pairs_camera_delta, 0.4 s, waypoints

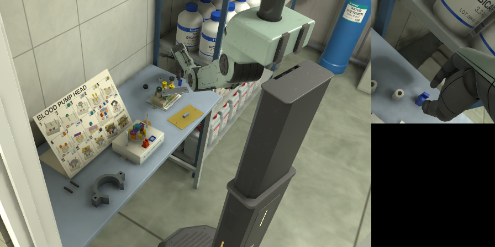R -27 -271 2044, -10 73 68, 36 -61 71, 17, tips 20 31 148, 20 81 150, 8 53 89, -13 48 79. Base. Camera 1257, 10 -73 -68

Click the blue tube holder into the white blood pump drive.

position x=-2 y=+22 z=+19 rotation rx=-0.3 ry=+0.1 rz=-0.2 grip=+1 thumb thumb_x=+0 thumb_y=+0 thumb_z=+0 index index_x=+0 index_y=+0 index_z=+0 ring ring_x=+0 ring_y=+1 ring_z=+0 | base forward=+0 left=+0 turn_left=+0.0
